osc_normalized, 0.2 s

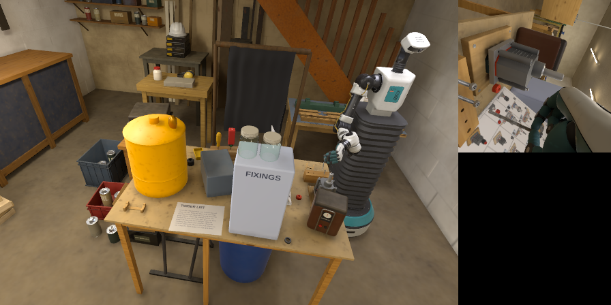R 504 -460 173, 7 -90 -43, 100 8 0, 0, tips 18 38 106, 19 51 108, 6 45 63, -10 42 56, -22 41 51. Base. Camera 1765 -914 1038, -82 -7 -57, -12 99 5

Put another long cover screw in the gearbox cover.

[0.149, 0.048, 0.210, 0.001, 0.000, 0.181, 0.99, 0.000, 0.000, 0.000, 0.000, 0.000, 0.000, 0.000, 0.000, 0.000, 0.000, 0.000, 0.000, 0.000, 0.000, 0.000, 0.000, 0.000, 0.000]
